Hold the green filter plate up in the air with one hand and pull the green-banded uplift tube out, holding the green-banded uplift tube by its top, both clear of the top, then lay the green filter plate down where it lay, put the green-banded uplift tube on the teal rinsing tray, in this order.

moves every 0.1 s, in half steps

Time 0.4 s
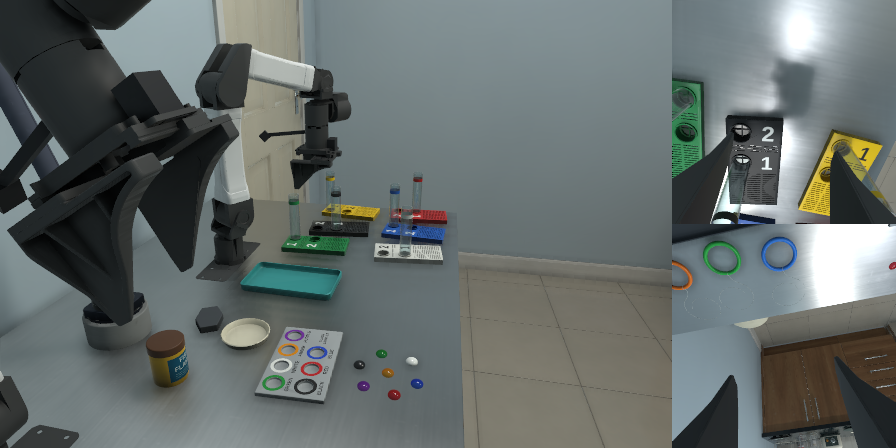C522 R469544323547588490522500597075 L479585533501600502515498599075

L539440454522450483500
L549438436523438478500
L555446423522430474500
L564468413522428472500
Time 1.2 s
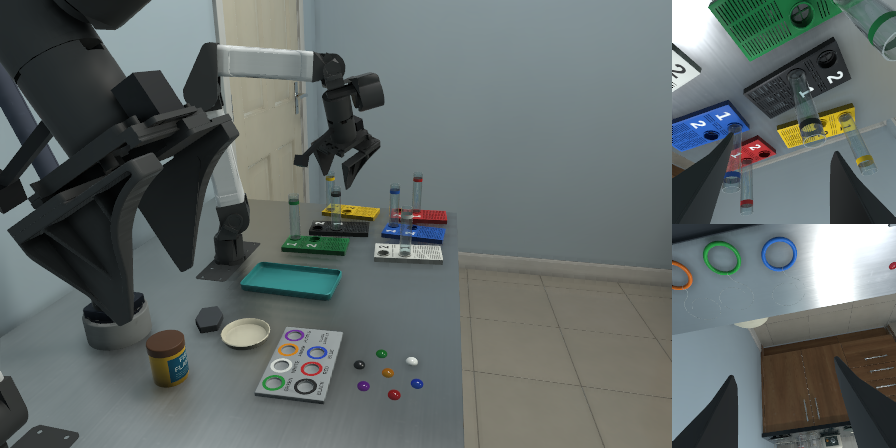C522 R469544323547588490522500597075 L501577505515591538431482570075

L513558468518422483500
L496576488517428489500
L486592504515440494500
L485594508512460496500
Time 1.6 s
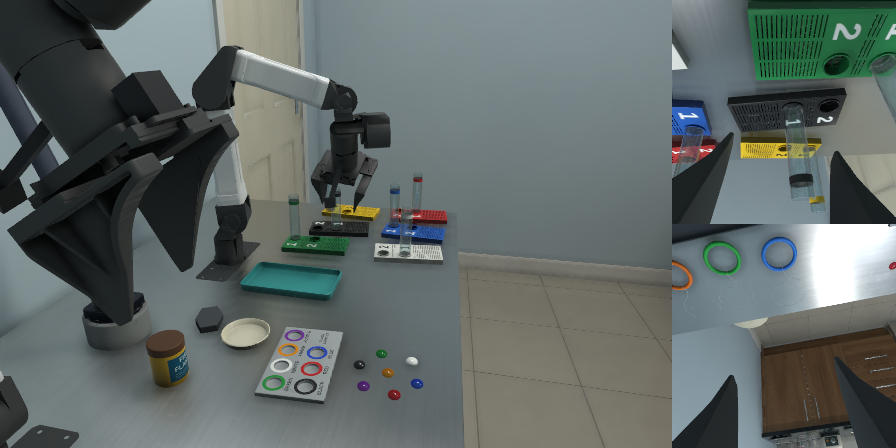C522 R469544323547588490522500597075 L502593502499585553404484523075

L489578506508478499500
L496550501
hold
L498510500500500500500
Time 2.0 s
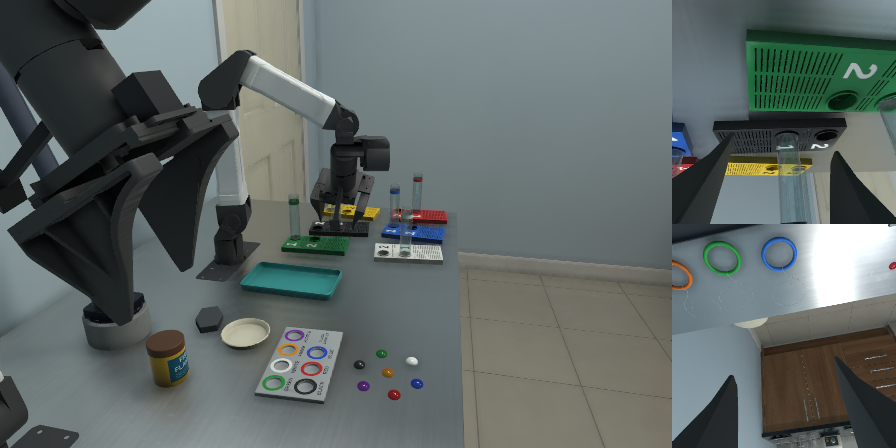C522 R469544323547588490522500597075 L501601502496584554403484517075

hold
hold
L498508500500498500500
L494520503496494499500
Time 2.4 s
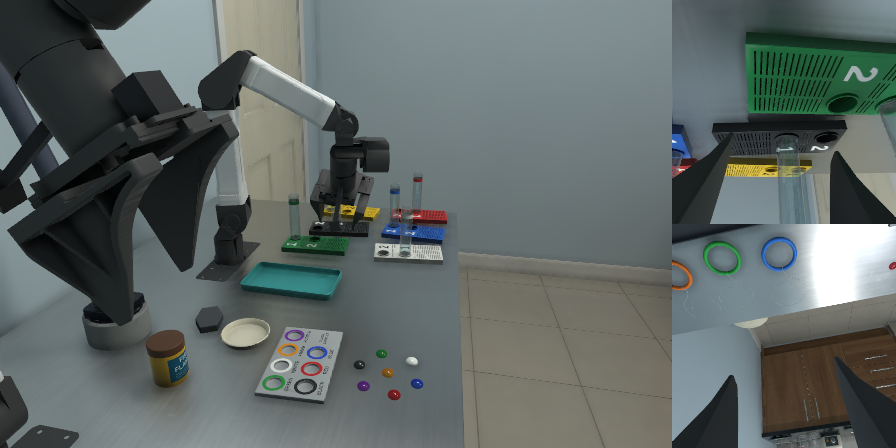C522 R469544323547588490522500597075 L500602503496584554403485516075

L492530501496492499500
L494536501496494499500
L496534501498496498500
L496532501
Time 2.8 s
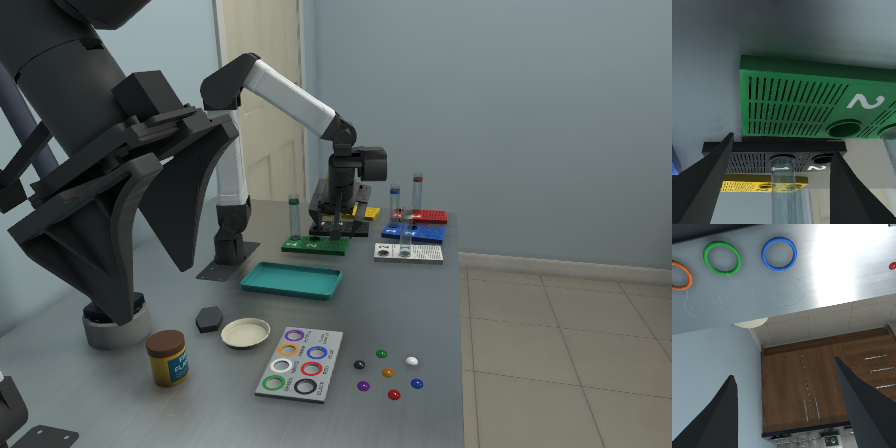C522 R469544323547588490522500598075 L500608503495585552402486513075

L492526501
L486518502498500498500
L484514502497500492500
L490512500497498482500
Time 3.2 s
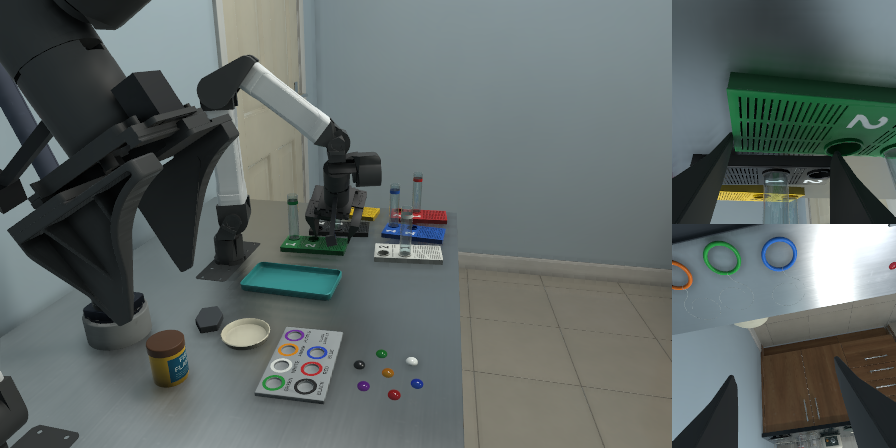C522 R469544323547588490522500597075 L498612503498586551401490513075

L494512499497498478500
L498512498497500480500
L498508500498500486500
hold
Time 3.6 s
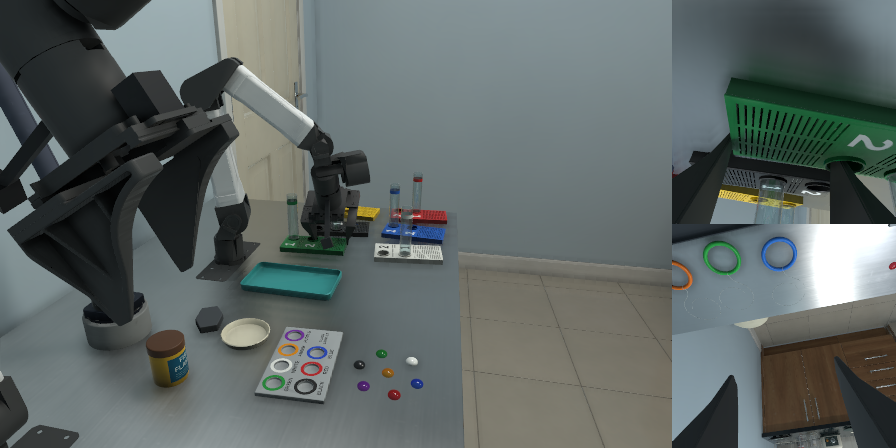C522 R469544323547588490522500597075 L497613503508586550401502513075

L498502500
hold
L498502500498500500484
hold
hold
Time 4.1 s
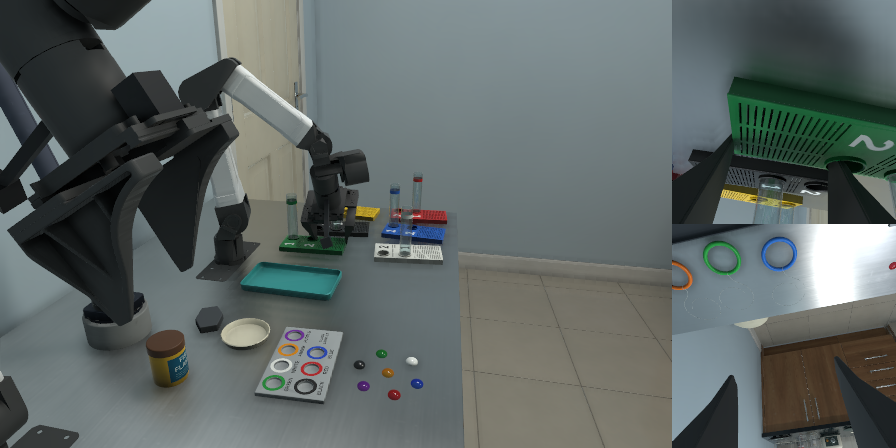C522 R469544323547588490522500597075 L497613503508586550401502513072

L500504498
hold
L500496498
L502488498500502500500
L508470487500514502500
L520448471502534502500
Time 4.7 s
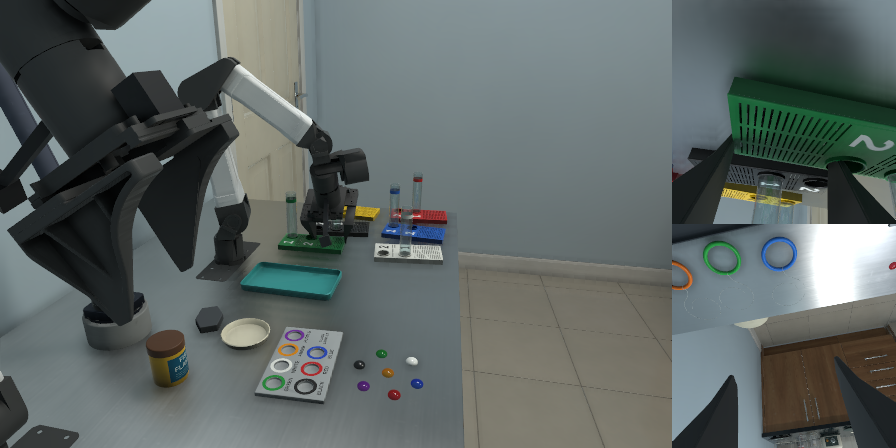C522 R469544323547588490522500597075 L497612502509586550401501516071

L529438453505554503500
L531442439507570507500
R502498498498496498500 L530454429509578509500
R503496495495488495500 L527462423513582508500
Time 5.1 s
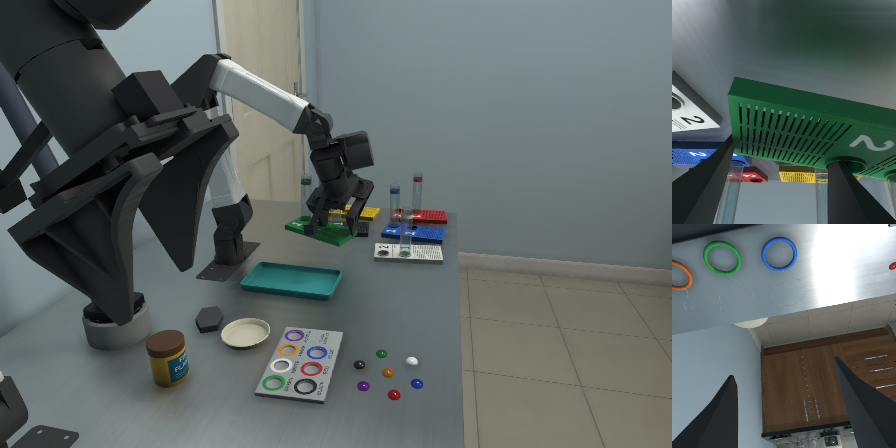C522 R469544323547588490522500598075 L503601491526585546417495556071

R507494495493478491500 L523468422515582508500
R511490492490470485500 L520468418517582506500
R515484494487462482500 L518470416516580502500
R516480498483458480494 L513472415518580501500
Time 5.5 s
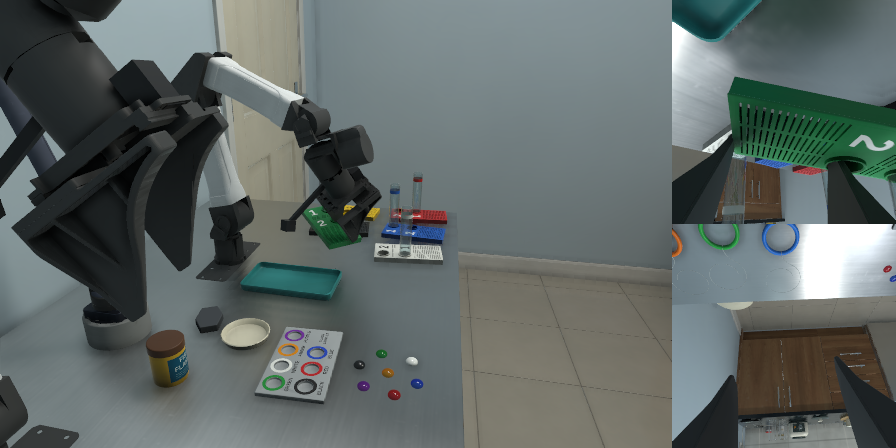C522 R471543322555583494503506600075 L506596475545583534460484590071

R517480504483456480500 L509472414520580499500
R517478507483456480500 L507470412522580497500
R519476515483456478500 L503470411521580495500
R517474522482456476495 L498468409523580494500
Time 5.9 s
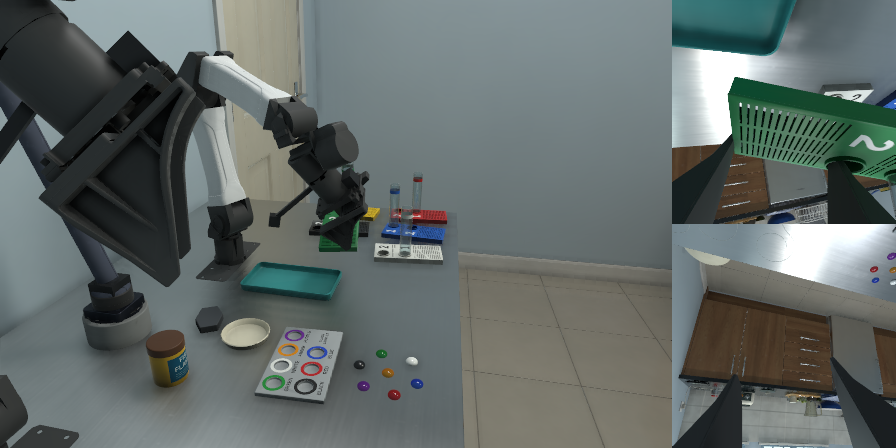C522 R475538323566575503475519595069 L507592458559579516512471595071

R517472530485456478500 L494464408523580492500
R516470538487456478500 L490462408523578488500
R513470547488454477500 L484460407524578486500
R508468555488454477494 L480456406524578484500
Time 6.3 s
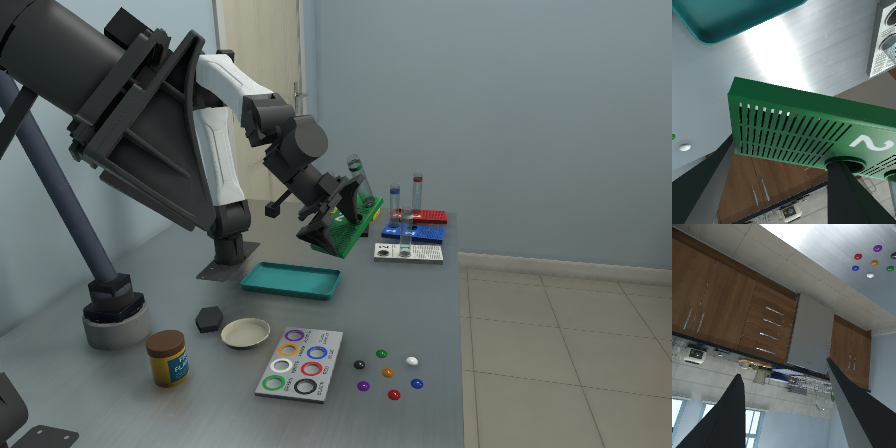C522 R477534329573566515455531584064 L504586443565576497552458574071

R504466564490454477500 L476450407524578482500
R499466573494452477496 L474448407524578482500
R492468578497452478500 L472446409523576480500
R487468585497452480500 L471444413521578479500
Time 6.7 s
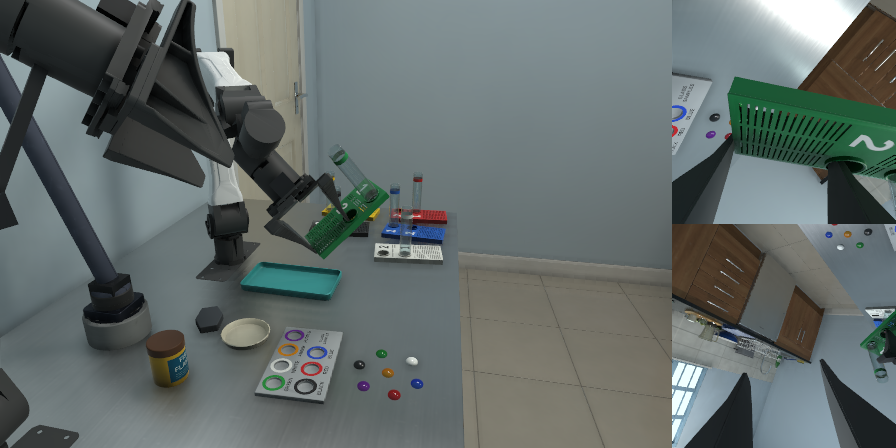C522 R477527344574555539435544561054 L498577423564571471576440524071

R477470586497452482500 L470448420521578481500
R466470586498452484500 L469454426521578481500
R456470586497452482500 L465458428519578481500
R446472583495452483500 L461464431517578479500
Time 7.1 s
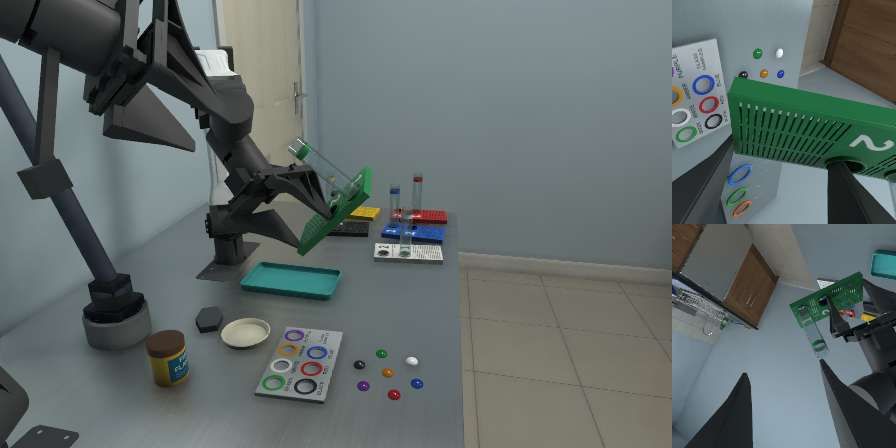C522 R471522361563549561423552537054 L492569409551570451568432474071

R433478577492452485500 L457466432515578480500
R424486570488452488500 L451466433513580478500
R419496553483458493500 L447466433507580477500
R422506534477462493500 L442468438504580475500
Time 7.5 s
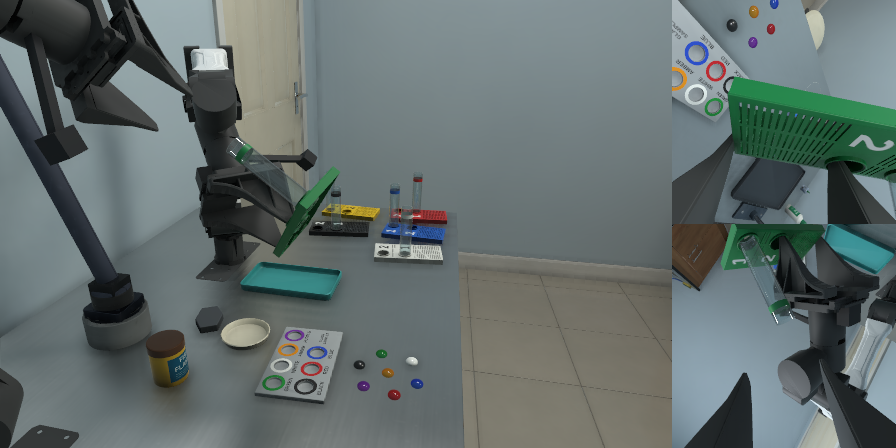C522 R457519375543549575420560506054 L482565397530571436534430437071

R434510516477472495500 L441468442500576476500
R452512501479482497500 L439466446496572476500
R471508496485490496500 L445466456495560479500
L456468466491548483500
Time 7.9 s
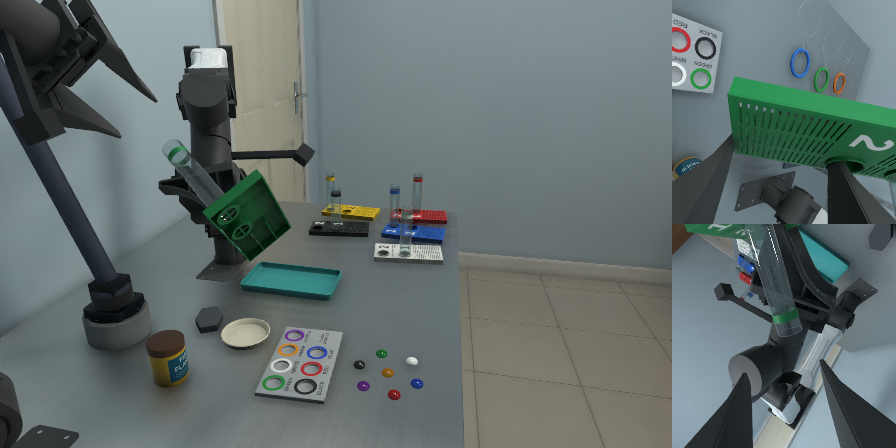C522 R446521377532559574423562485054 L471561387507570429491430430071

R495500497 L472474478492530489500
hold
L497484492495504497500
hold
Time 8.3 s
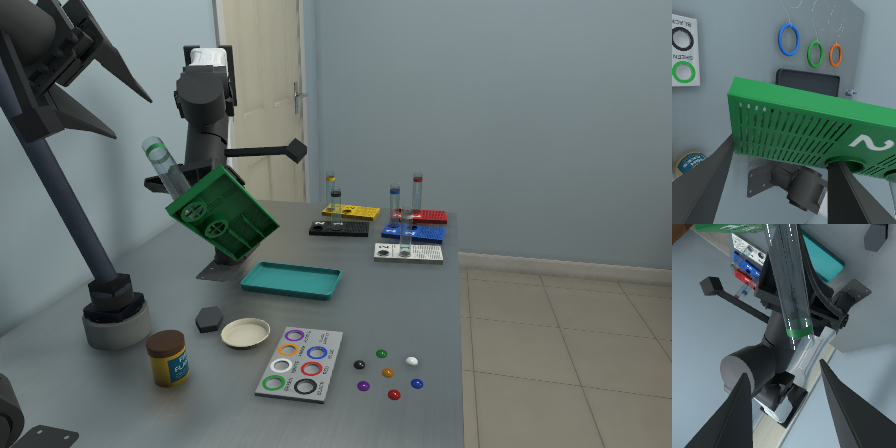C522 R446521377533559574423562484054 L467560385501569428479429432071

hold
R498506498
R498518500498502500500
R503534510498504500500
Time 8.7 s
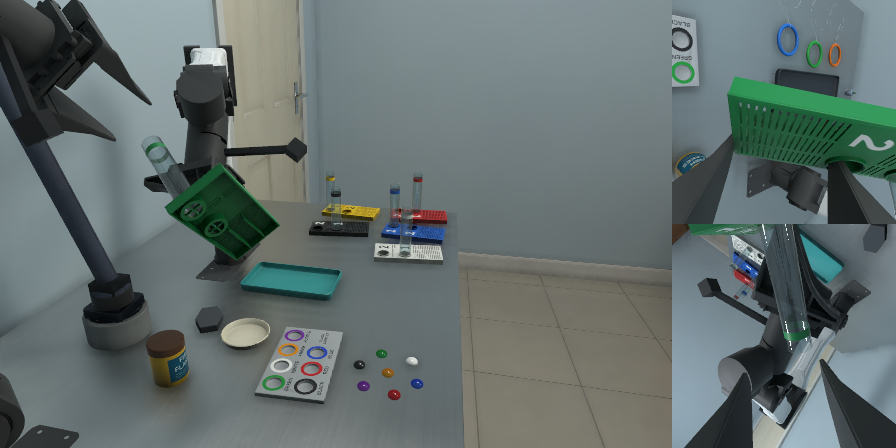C522 R446522377533559574423562484054 L467560385501569427479429433071

R509548519498504500500
R512550526
R512542528498502500500
R512530526
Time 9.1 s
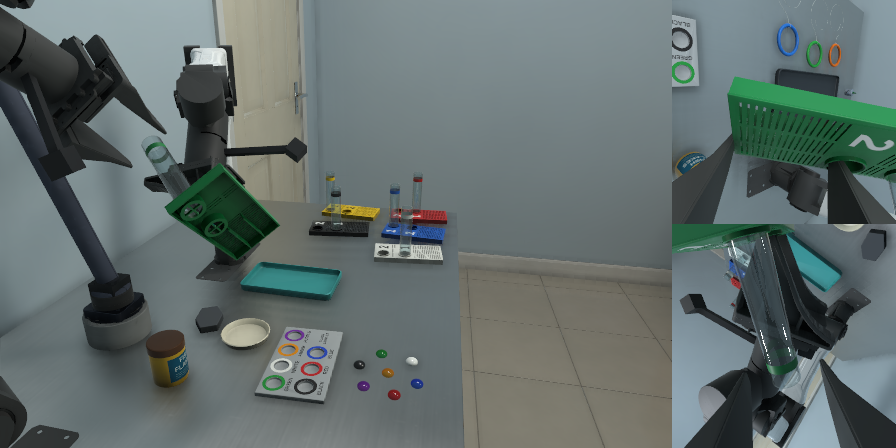C522 R448531382534560572423562485054 L467560385501569427479429433071

R509520519
R506512511
R503506506
hold
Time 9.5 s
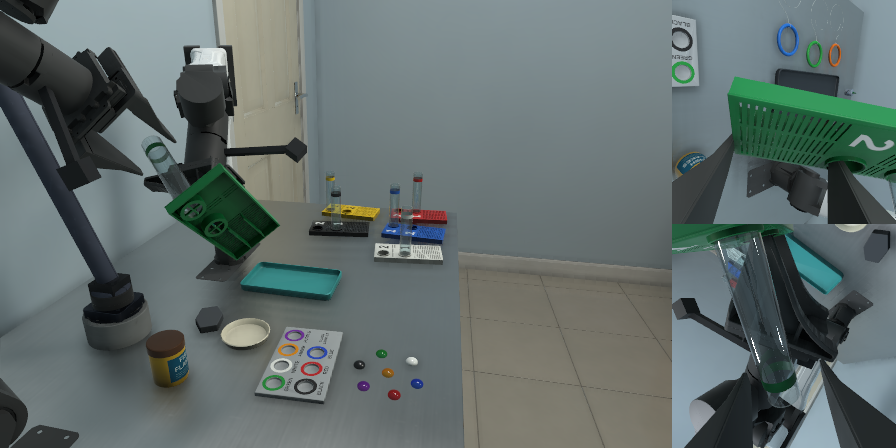C522 R449534384534560572423562485054 L467560385501569427479429433071

R501504504498500500460
R502504502498500500460
R502502502500500500465
hold
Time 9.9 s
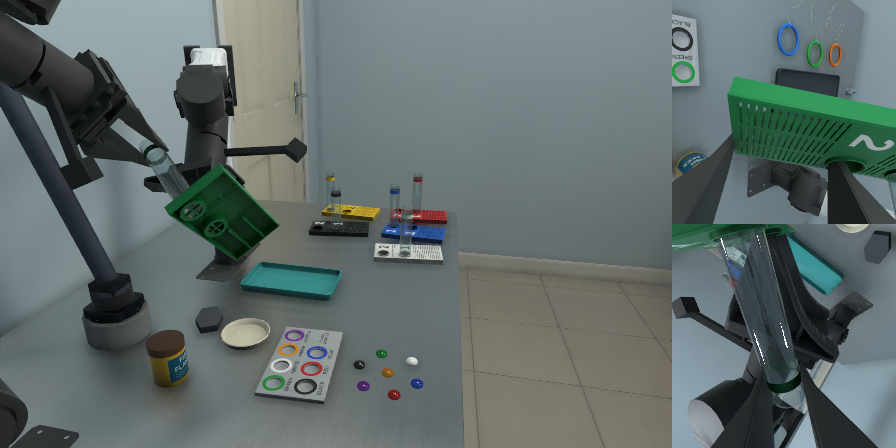C522 R449534384534560572423562485024 L467560385501569428479429433071

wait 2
R494488511506494499500 L508502499500496500500
R487476522514490498500 L517514504506492499500
R484464531520484497500 L519526507510490499500
R478452542523480494500 L526538512514486500500
R475444548527476492500 L531546516516482500500
R472438555531472491500 L535554519520480501500
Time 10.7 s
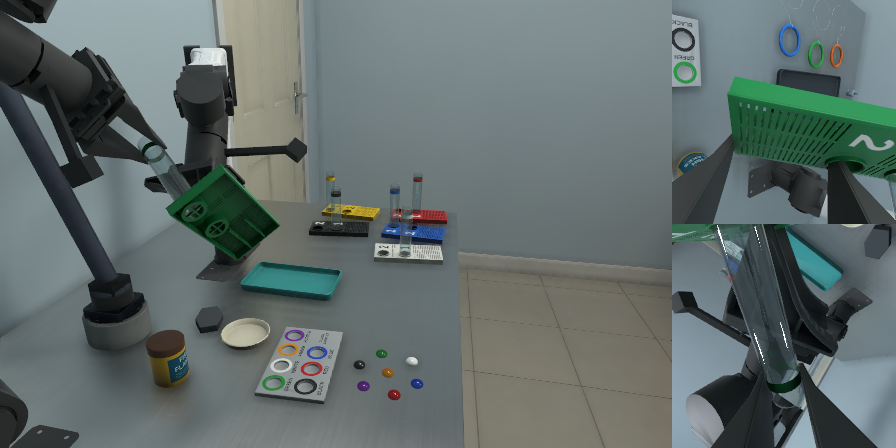C522 R447532387531557576423562484024 L469561386504570429481431430071

R472434555533470491500 L538558523522478501500
R483444535525480490500 L525546520518484499500
R487462522517488491500 L512524514510490499500
R490474516511490494500 L513510508504492499500
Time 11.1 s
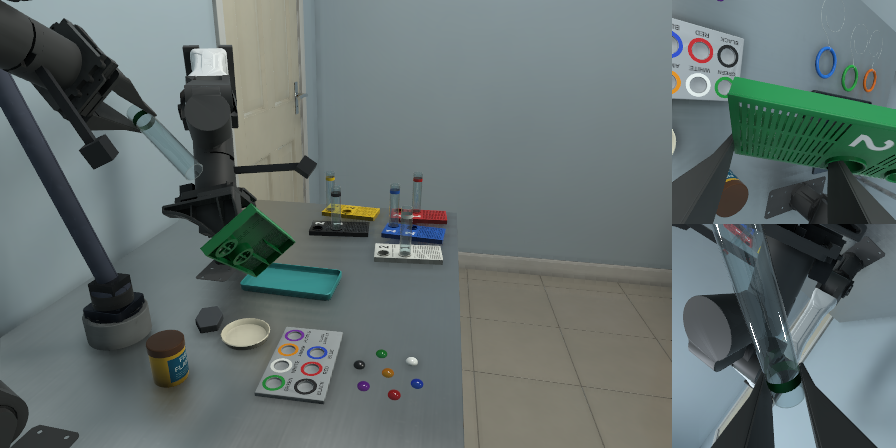C522 R443524393523545586428568484024 L473570389510578438488439422071

R492480513508492497500 L511506504502494500500
R491484509506494497500 L509508505
R497488507506496497500 L507508505502496500500
R499490504
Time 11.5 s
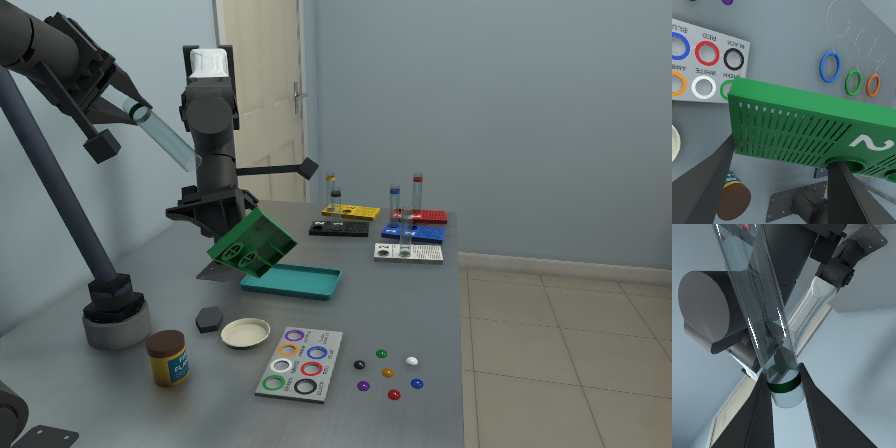C522 R442522394521543588429568484024 L474570390510579439489440421071

hold
hold
L516504510500486502500
L529506520499470508500
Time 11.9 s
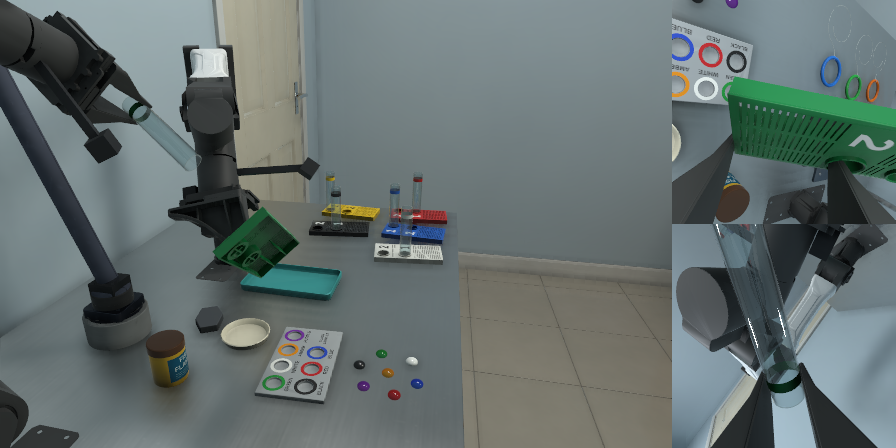C522 R442522395520542588429568484024 L476571391513579440495440420071

L546508534498452512500
L556508546494438517500
L559512558493426519500
L559512566489420522500
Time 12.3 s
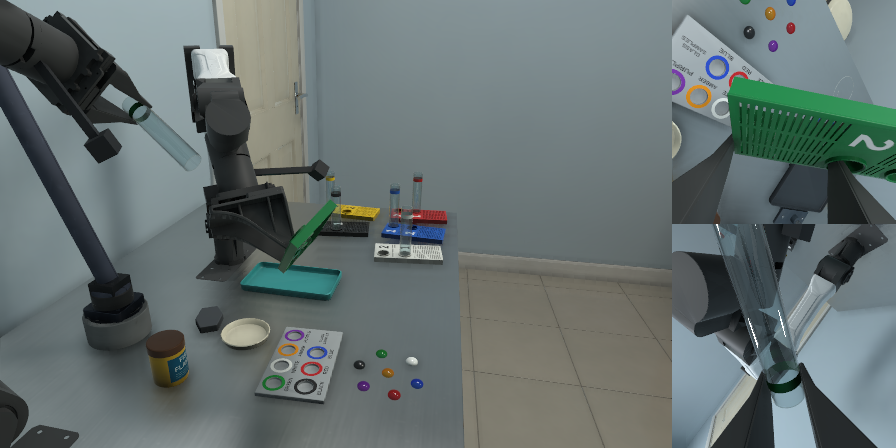C522 R442522395520542588429568484024 L486573400528579446536439429071

L555514573487416520500
L550516573485416519500
L542520575484418517500
L536524577482416515500
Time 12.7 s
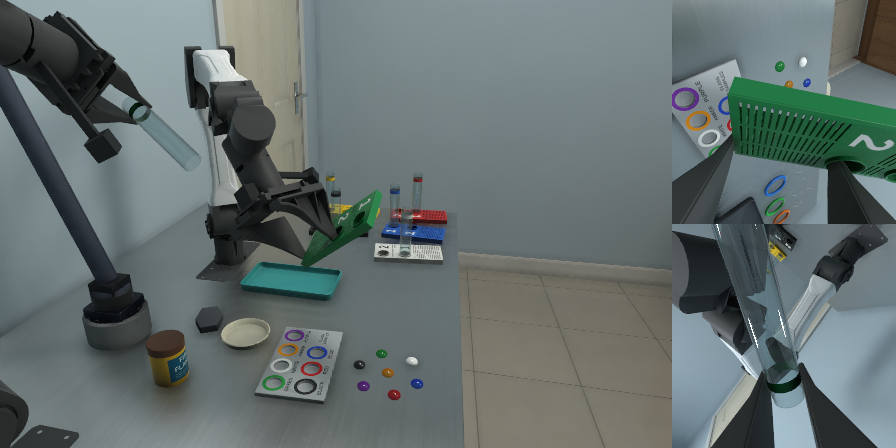C522 R442522395520542588429568484024 L495577414545579459574441468071

L530528578482416513500
L526532579481416511500
L522536580481416509500
L518536580481416507500
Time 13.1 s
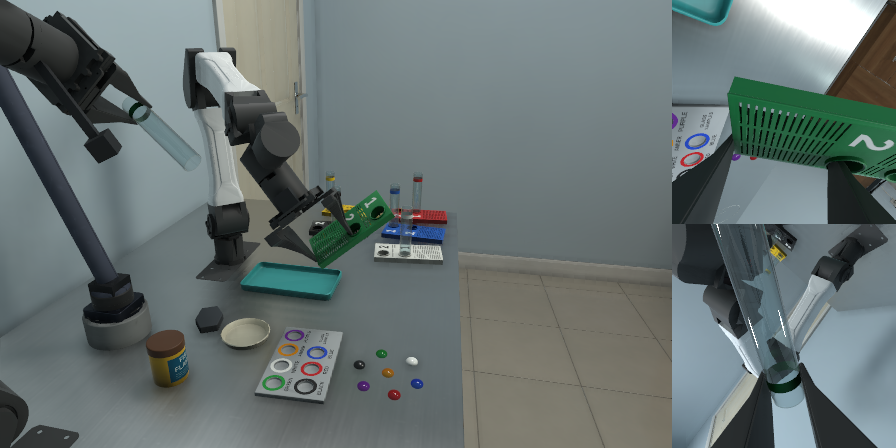C522 R442522395520542588429568484024 L500584429557579479582447521071

L516534580481416505500
L517530582479416505500
L517528582478416503500
L515526585478416501500
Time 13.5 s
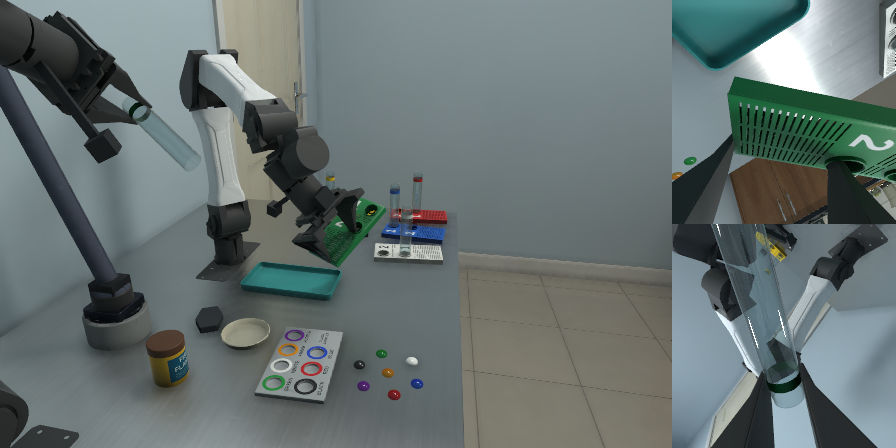C522 R442522395520542588429568484024 L503591444560580501557457570071

L513524587480416499500
L511522587480416499500
L507516586479416497500
L503514587479416495500
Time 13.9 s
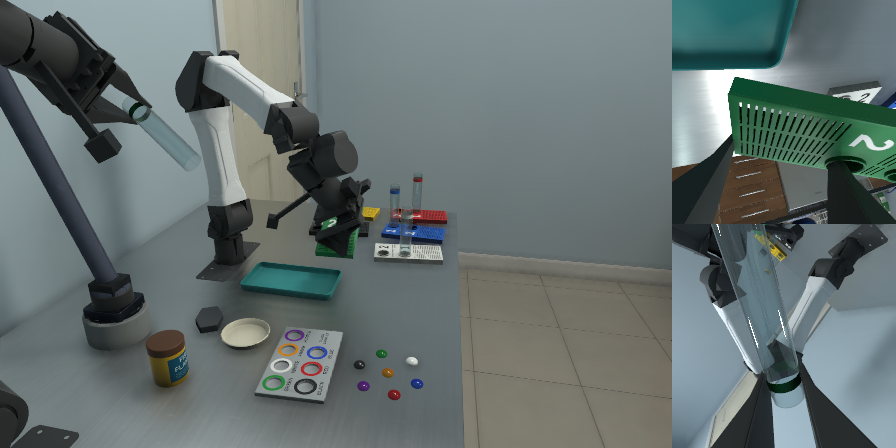C522 R442522395520542588429568484024 L506594459555581520515467593071

L501514585481416495500
L497514587481416495500
L495512586483416493500
L491512586483416493500
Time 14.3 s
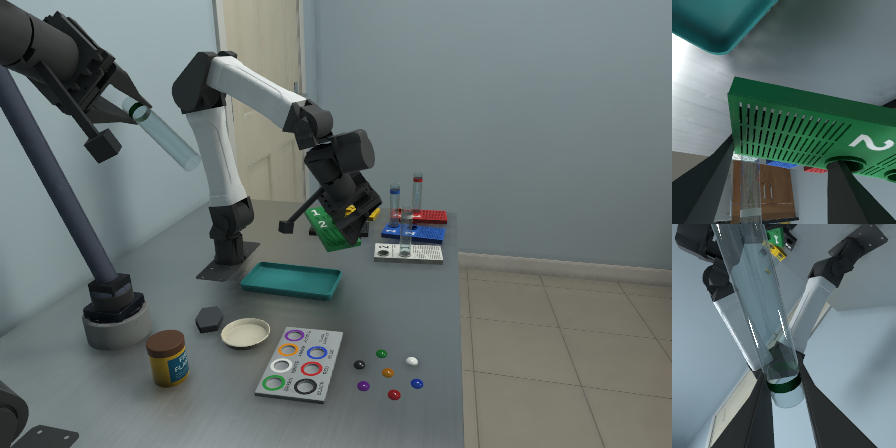C522 R442522395520542588429568484024 L506597477540583539453483586071

L486514583484416490500
L482518582486416490500
L478526580488416488500
L477534576488418488500
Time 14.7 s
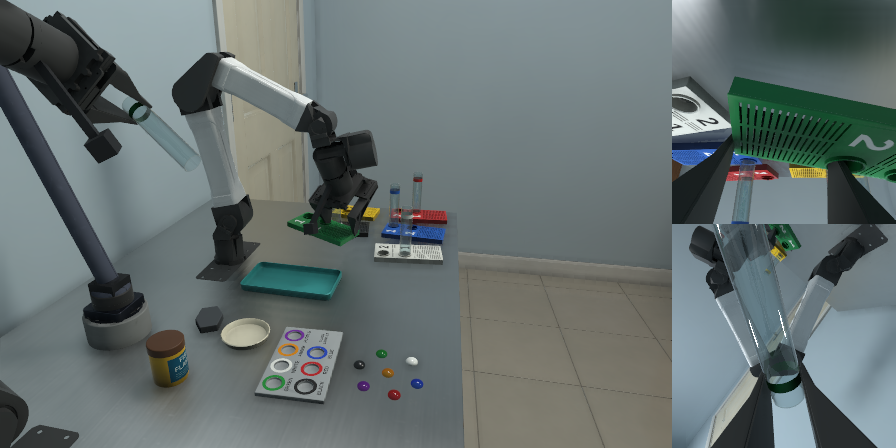C522 R442522395520542588429568484024 L503601493522585549412495547071

L476548566490428489500
L480554552495442491500
L485550533497464494500
L491540518497480496500
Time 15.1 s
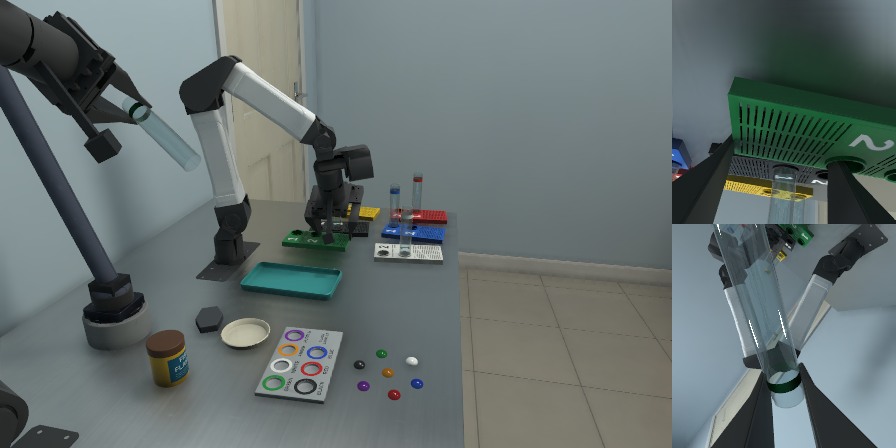C522 R442522395520542588429568484024 L500611502509586551401502515071

L493528509
L495520505500496500510
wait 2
L498506500
hold
L498506502
hold
R500494500502500500500 L498504500
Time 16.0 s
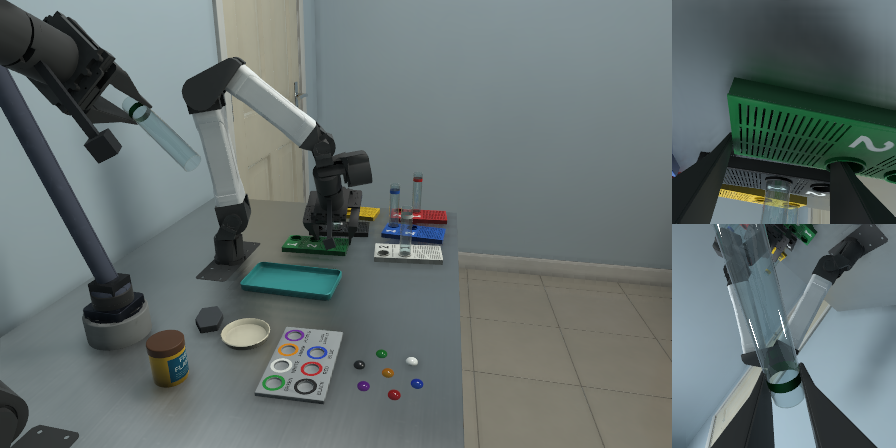C522 R442522395520542588429568484024 L499613503509586551401502513075

R503494495505508507500 L500496500
R507492491508518515500 L500484500
R510490484512530526500 L500460500
R513488478516540536500 L503436493498504500500
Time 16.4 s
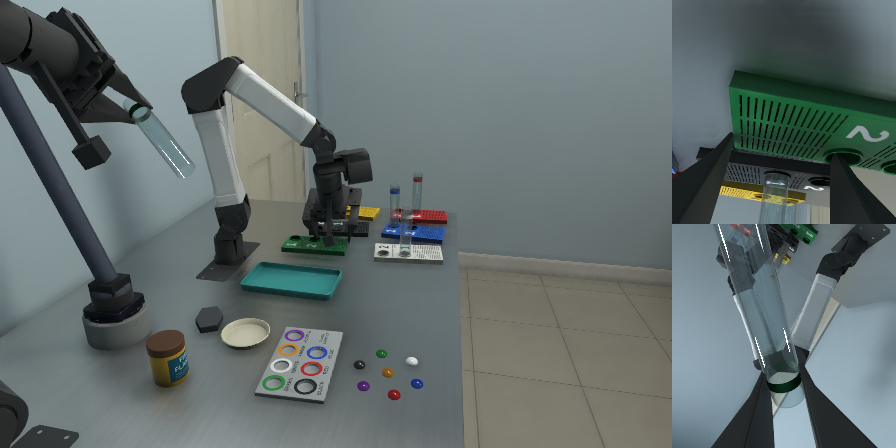C522 R443522393525541588421561494024 L498611502507586550401501513075

R515488476521546543500 L504422463494520503500
R513490476524550549500 L501418425491538507500
R513494478524552551500 L486418393488554512500
R511496478524552551500 L472418381486560514500
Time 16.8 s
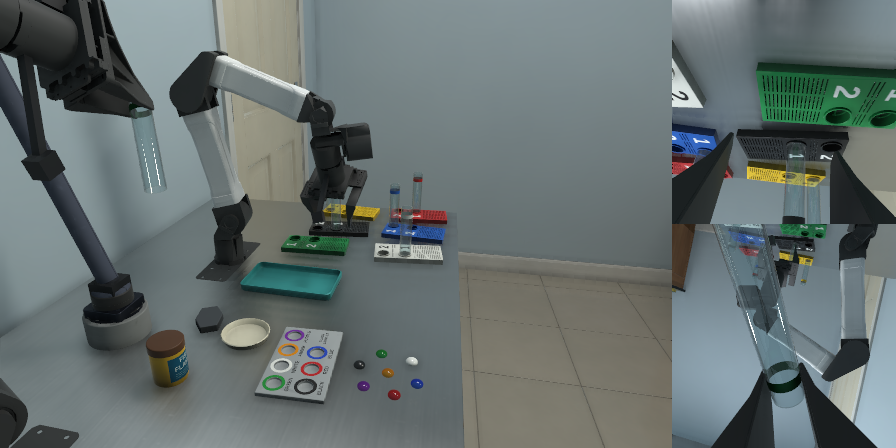C522 R446521389540540582410530530024 L498595490514589543406498535075

R511498478526550549500 L463420378486564512500
R511502482528552550500 L459418379485564508495
R514506484528552550500 L456418381484564502500
R514506484528552550500 L456416381481564497495
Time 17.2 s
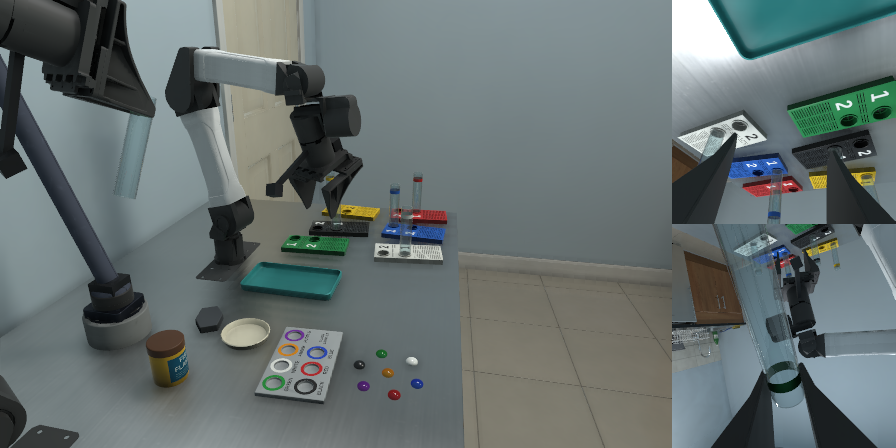C522 R448521385554542573422492562024 L491580466524594526430499571070

R514510486526552549500 L456414383477562493500
R512514488526550549500 L452410386472562492496
R511518490528550550500 L445406391471566492500
R511520494528552552500 L438404398470568490492
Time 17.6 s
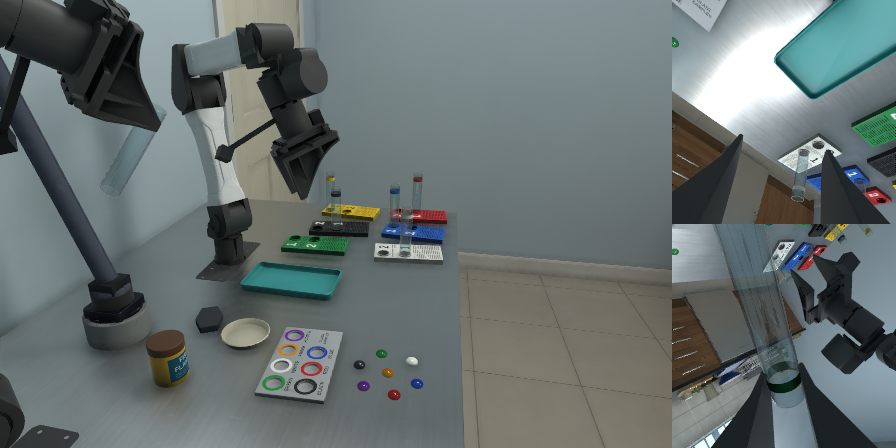C522 R451524383562549561456458579024 L482563443534594495467517593062

R510520497528552552500 L433400407468568489500
R508520497528552550500 L426398412466570489500
R506520497528552550500 L418398423466570489500
R506520499528550548500 L411398433468570487500
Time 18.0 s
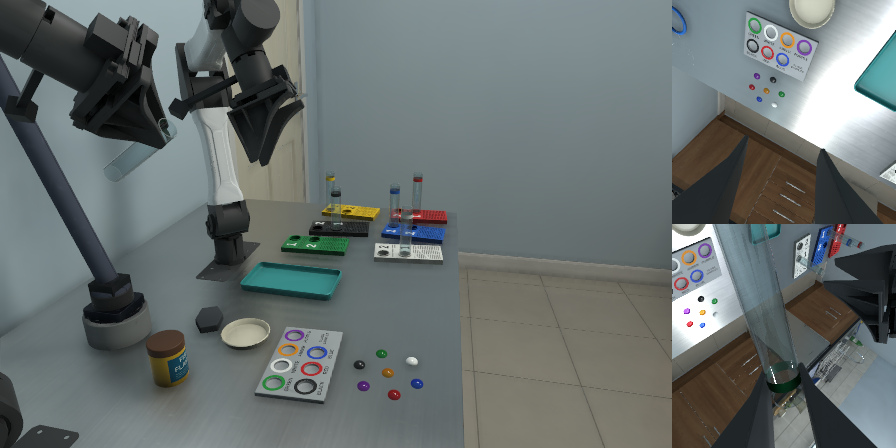C522 R453528383562561549503436576024 L468543425530586458514539591054

R506520499525550547500 L404400440468570487500
R504520501523546543500 L398406443470568488500
R502518500518538536500 L400422442474558490500
R502512500514528526500 L408442443483544493500
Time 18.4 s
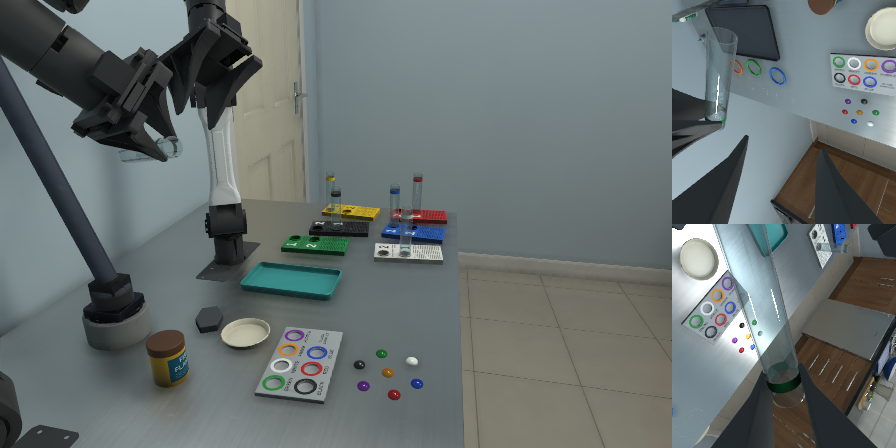C522 R453532383558570541540432561024 L451526415513574434550553569054

R500506500508516515500 L430468452491528497500
L454486461498514498500
R500502500 L477498479
hold
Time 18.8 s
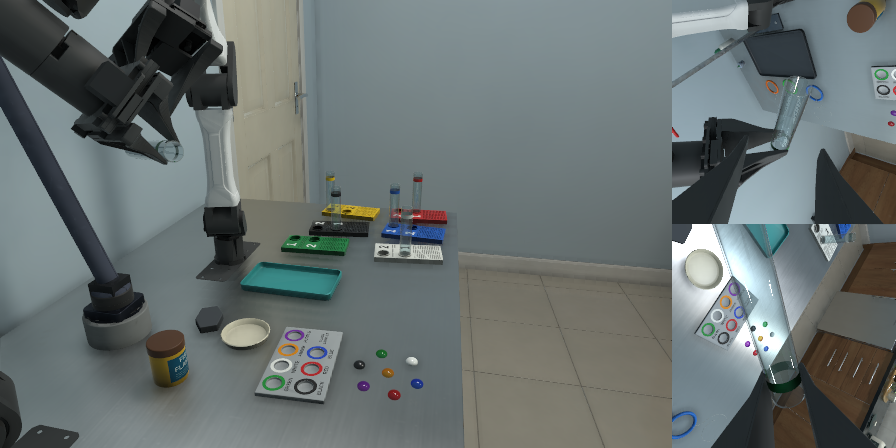C522 R454533383556573539551433554024 L439521406504570429562555557054

hold
hold
L501510494502500500500
L504522485
L504538473504500499500
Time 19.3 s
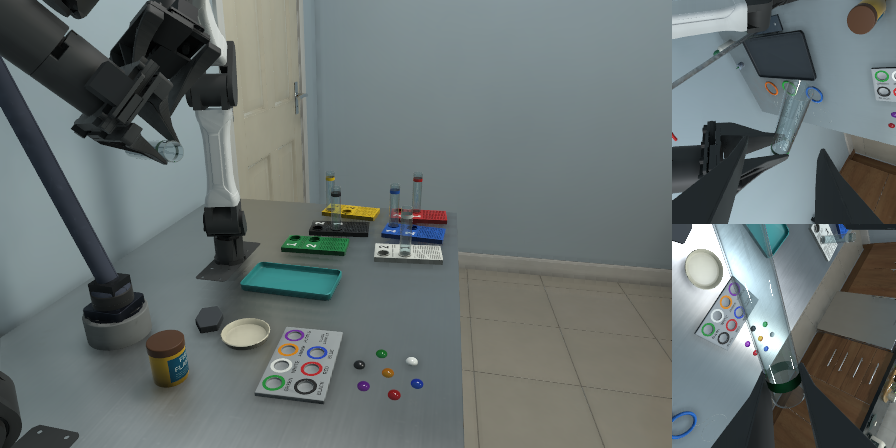C522 R454533383556573540551433554024 L439523404503570429562554557054

L503546467
L505544465502500500500
L505538469
L502526475
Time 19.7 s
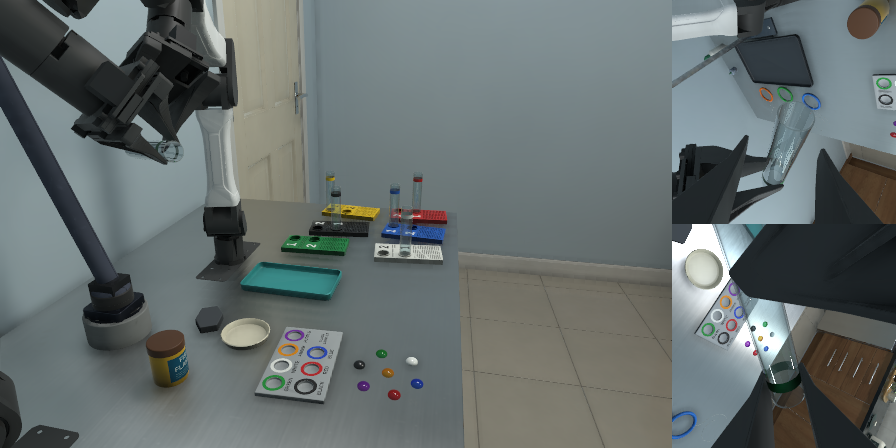C522 R454533383556573539551433554024 L439531398503572431562553558054

L504520483
L503510491
hold
hold
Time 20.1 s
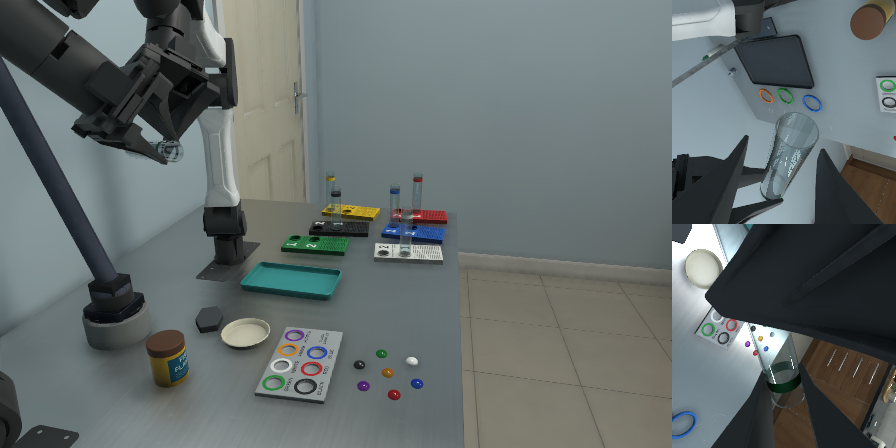C522 R454533383556573540551433554024 L439534395503572431562553558054

L502500500500498498467
hold
L502500498500500500500
L500500498500502500492
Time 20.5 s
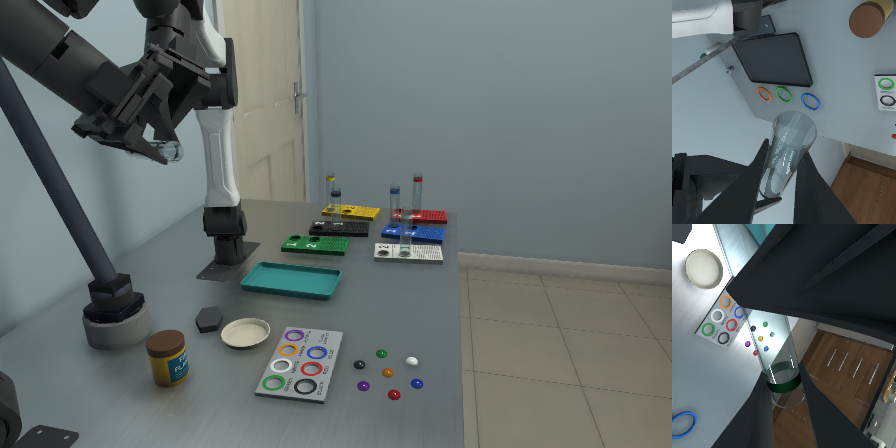C522 R454533383556573539551433554024 L440534395505572431561553559024

hold
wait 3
R500502500500502502531
hold
hold
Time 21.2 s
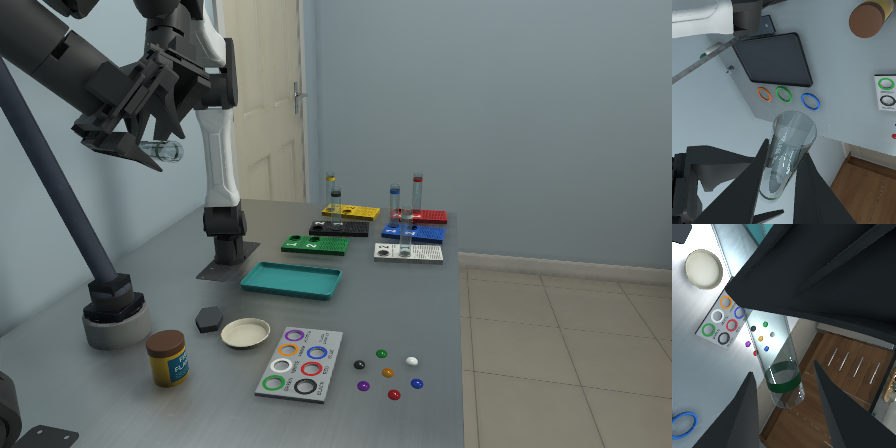C522 R453533383556573539551433553054 L440534395504572431562553559024

hold
R495496497
R489486492
R481472485 L505508505502498500500
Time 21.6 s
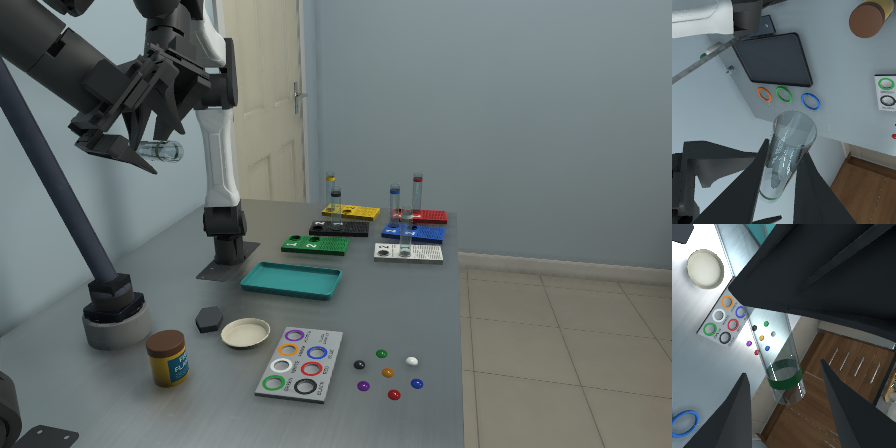C522 R453532382555574539551433553055 L440534395504572431562553559024

R475460482500500500500 L513524520506496497500
R477456483502500498500 L527546542509490495500
R487458492505500493500 L544566564515484492500
R496470499505500493500 L554580579517480493500
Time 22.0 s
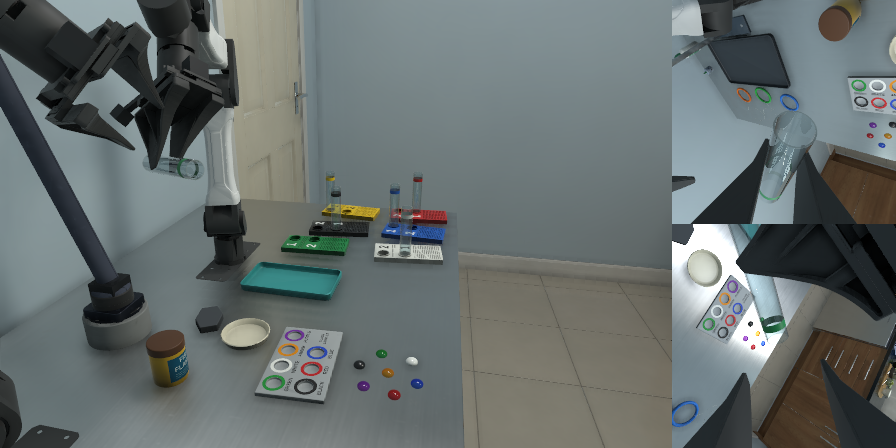C522 R449523379557571541549431552055 L445542403511577437559546566024

R500484500 L556594589519476495500
L555600593522474497500
L555604595522472497500
L559602596521472493500
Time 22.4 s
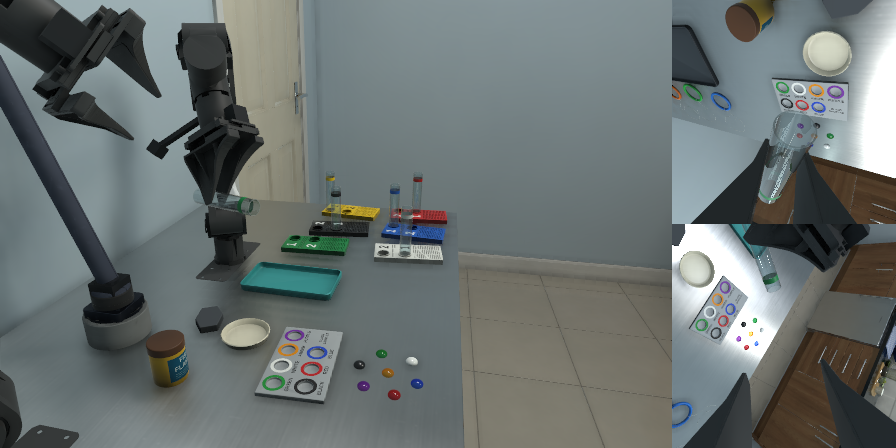C522 R449522379558570542548429552055 L456561421523584451547534581024

L562602600523470490500
L562598602526468486500
L563596606528466484500
L555594599526470486500
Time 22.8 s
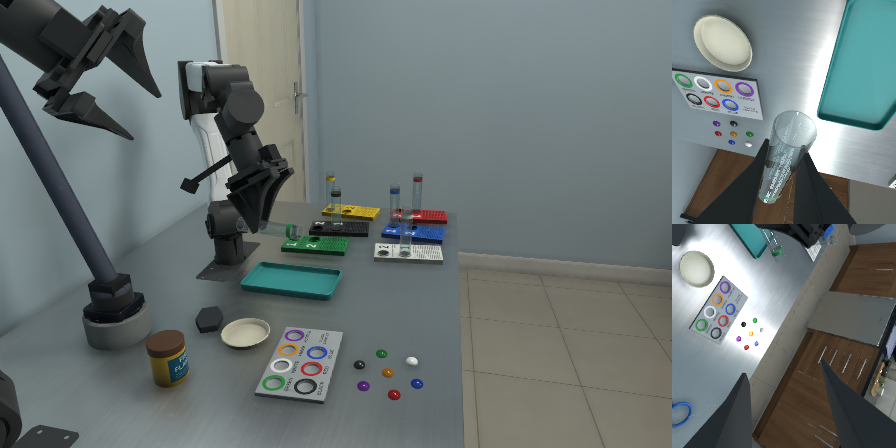C522 R449522379558570542548429552055 L468581440538588473531515594024

L544596588525474488500
L528588565519482493500
L514574538512490496500
L507548517504496497500
